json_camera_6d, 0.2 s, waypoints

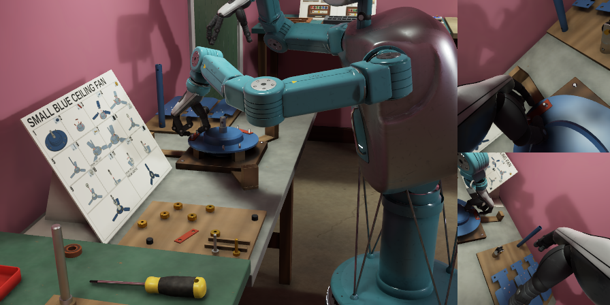R 6 -347 1866, 2 93 36, -98 9 -20, 96, tips 15 -12 123, 21 106 124, 4 106 125. L -95 -45 1677, 29 91 30, 94 -20 -29, 14, tips 17 -25 106, 18 -64 108, 6 -44 65. Base. Camera 616, -2 -93 -36
{"right": {"position": [0.006, -0.347, 1.866], "rotation": [0.217, 0.346, -0.913, -0.976, 0.093, -0.197], "gripper": 0.096, "thumb": [0.015, -0.012, 0.123], "index": [0.021, 0.106, 0.124], "middle": [0.004, 0.106, 0.125]}, "left": {"position": [-0.095, -0.045, 1.677], "rotation": [0.200, -0.363, 0.910, 0.936, -0.205, -0.287], "gripper": 0.014, "thumb": [0.017, -0.025, 0.106], "index": [0.018, -0.064, 0.108], "middle": [0.006, -0.044, 0.065]}, "base": [0.000, 0.000, 0.000]}

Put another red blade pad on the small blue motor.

{"right": {"position": [0.006, -0.347, 1.866], "rotation": [0.209, 0.347, -0.914, -0.978, 0.090, -0.189], "gripper": 0.096, "thumb": [0.015, -0.012, 0.123], "index": [0.021, 0.106, 0.124], "middle": [0.004, 0.106, 0.125]}, "left": {"position": [-0.095, -0.056, 1.658], "rotation": [0.205, -0.369, 0.907, 0.935, -0.199, -0.292], "gripper": 0.015, "thumb": [0.017, -0.025, 0.107], "index": [0.017, -0.065, 0.108], "middle": [0.006, -0.044, 0.067]}, "base": [0.000, 0.001, 0.000]}
